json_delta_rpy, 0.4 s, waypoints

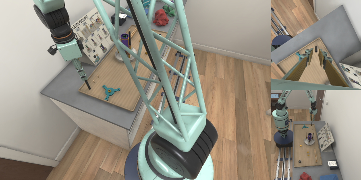R 629 102 149, 0 0 -100, 99 -17 0, 28. Base. Camera 37 166 718, 46 -35 -82, -61 -79 0

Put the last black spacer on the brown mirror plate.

{"arm": {"position": {"x": 1.1, "y": -0.9, "z": -24.8}}, "base": {"forward": 0.1, "left": -0.1, "turn_left": 0.0}}
